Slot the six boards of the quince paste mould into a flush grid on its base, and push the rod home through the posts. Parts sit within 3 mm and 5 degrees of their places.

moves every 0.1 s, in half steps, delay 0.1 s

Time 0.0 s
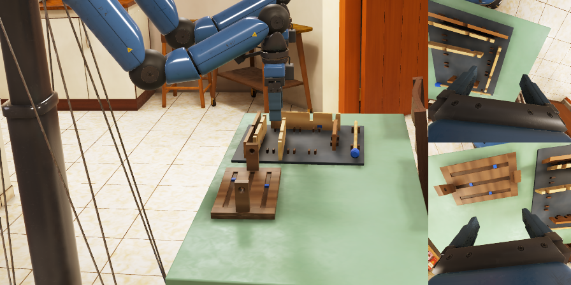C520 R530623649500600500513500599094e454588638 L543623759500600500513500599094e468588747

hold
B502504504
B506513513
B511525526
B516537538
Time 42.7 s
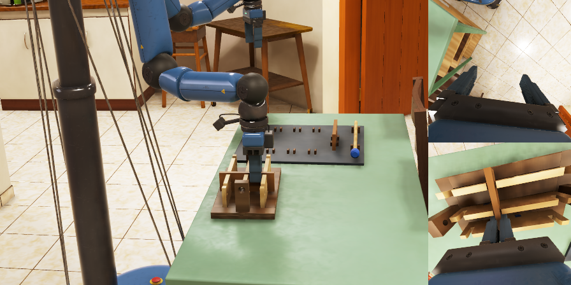C520 R515660631500600500515500599009e456601685 L527623861500600500475500597094e462588822

hold
hold
R500500500
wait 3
R500500500500500500510
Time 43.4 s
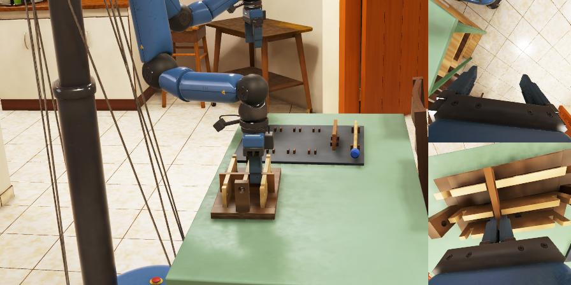C520 R515661631500600500514500599009e456601685 L527623861500600500475500597094e462588822

R500500500500500500506
hold
hold
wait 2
R500488500
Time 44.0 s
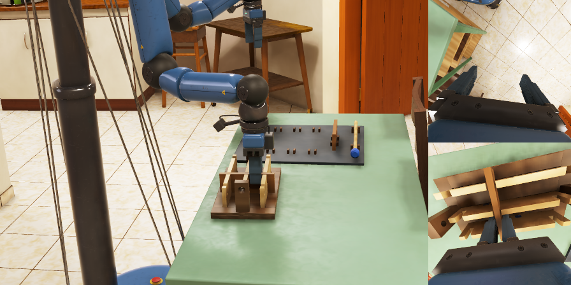C520 R515661631500600500514500599015e456601685 L527623861500600500475500597094e462588822

R500464500
R504442507500498500500
R516424523500490500500
R530428546500478500500
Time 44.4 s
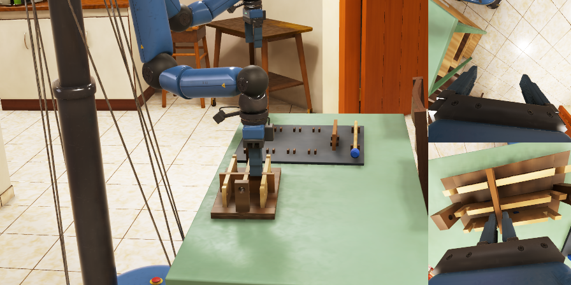C520 R516654631500600500514500599015e456601685 L527623861500600500475500597094e462588822

R551462573500464500500
R564492594500456500500
R571502600502454501500
R571504600502452501513
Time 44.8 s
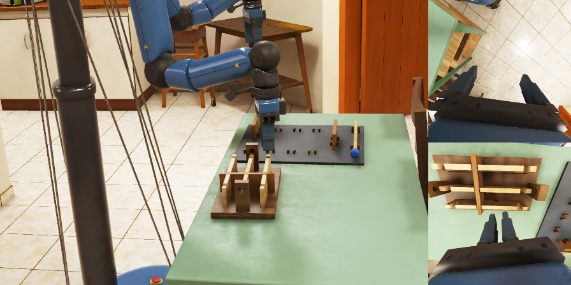C520 R526644646500600499489501599015e458601687 L527623861500600500475500597094e462588822

R571504600502452501500
R569502599500452500500
R568502601501452498500
R570504602502454499500
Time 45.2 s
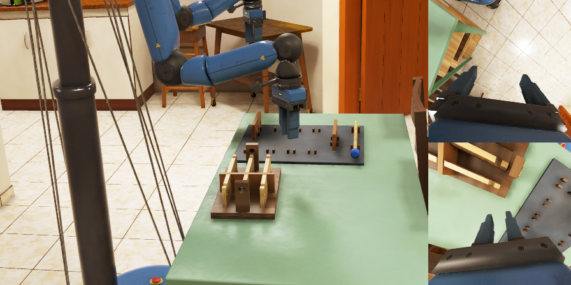C520 R541645668500600499455501589028e465600688 L527623861500600500475500597094e462588822

R571504600502454501500
R571502600502452501500
R573502601502452499500
R571502600501452498500
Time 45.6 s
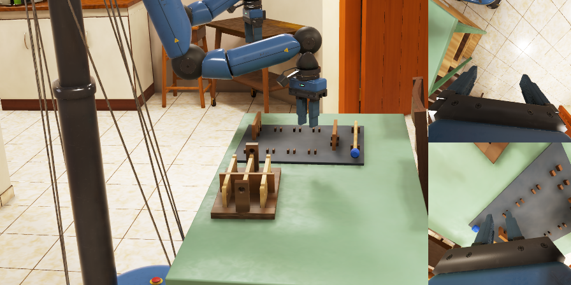C520 R557645690500600499426500568028e477597692 L527623861500600500475500597094e462588822

R569502599500452500500
R569506599502454501500
R565516592502456499500
R551530575501464498500
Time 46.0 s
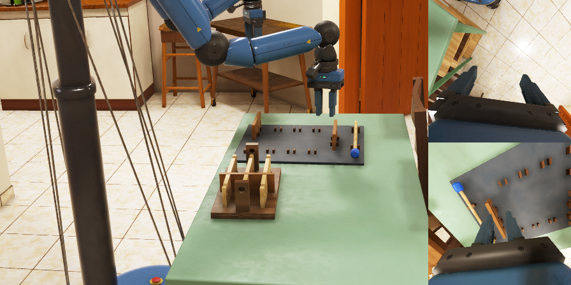C520 R572646713499600500407500537028e493589700 L527623861500600500475500597094e462588822

R529540542501480498500
R511538514
R502522501
hold
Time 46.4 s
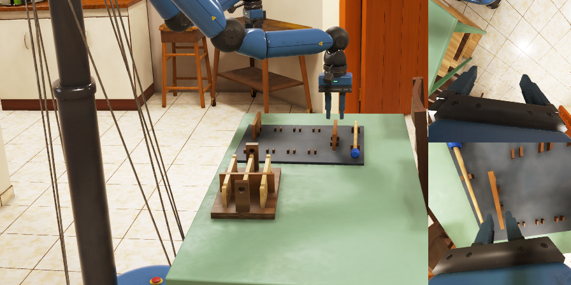C520 R579654723500600500402500520028e502582705 L528624862500600500475500597094e462588822

hold
R500500500500500500500
hold
R500500500
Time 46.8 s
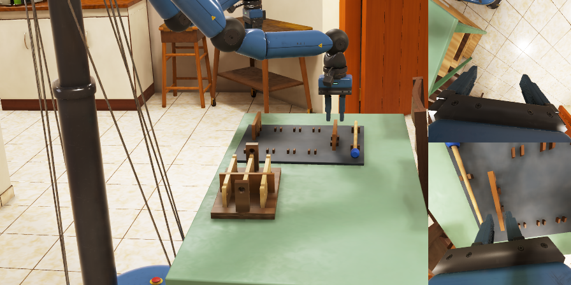C520 R579655723500600500402500521028e503582705 L527623861500600500475500597094e462588822

R498508499
R498524499
R500534500500498500500
R500538500
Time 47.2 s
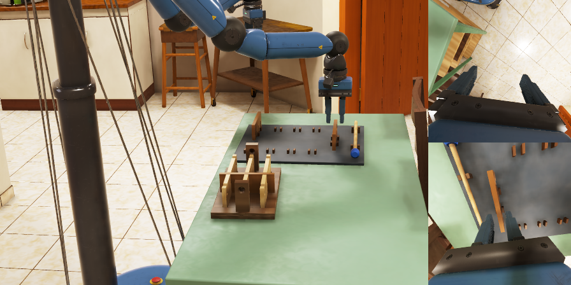C520 R579657723500600500402500520028e503582705 L527623861500600500475500597094e462588822

R499532502
hold
R500502500
hold
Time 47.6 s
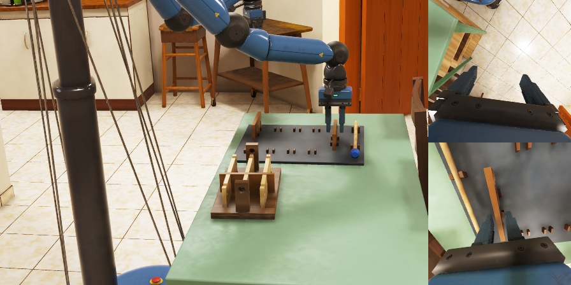C520 R579663724500600500402500520028e505580706 L528623861500600500475500597094e462588822

R498500499500500500472
hold
hold
hold
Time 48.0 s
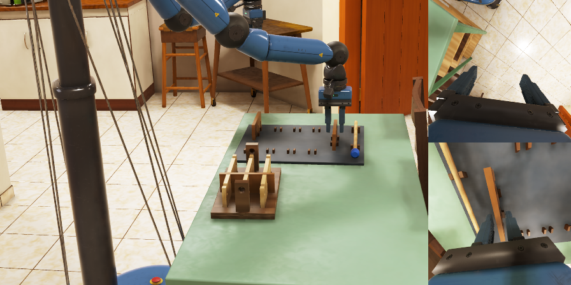C520 R579664724500600500402500520028e505580706 L527623861500600500475500597094e462588822

R500498500
hold
hold
hold
R500474500
